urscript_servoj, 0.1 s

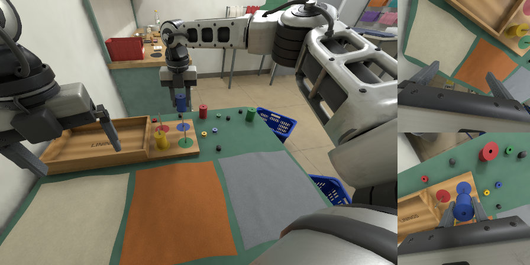R joints 107 29 -111 68 -71 85 59, 556 -203 130, 0 0 -100, -42 -91 0, 37. L joints 150 13 -136 109 -34 61 -125, 370 70 195, 0 0 -100, 0 -100 0, 110. Torso joints 330. Base. Head -28 42. Camera 114 -39 410, 66 -35 -67, -47 -88 0
servoj([1.8732, 0.5109, -1.9320, 1.1787, -1.2457, 1.4801, 1.0366]) # right
rq_move(169) # right
servoj([2.6117, 0.2258, -2.3735, 1.8976, -0.5974, 1.0608, -2.1873]) # left
rq_move(0) # left
set_torso([0.330])
set_base([0.000, 0.000, 0.0000])
set_head([-0.4878, 0.7341])

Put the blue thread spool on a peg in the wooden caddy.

servoj([1.8713, 0.5115, -1.9322, 1.1795, -1.2471, 1.4776, 1.0370]) # right
rq_move(190) # right
set_base([0.000, 0.000, 0.0004])
set_head([-0.4852, 0.7367])
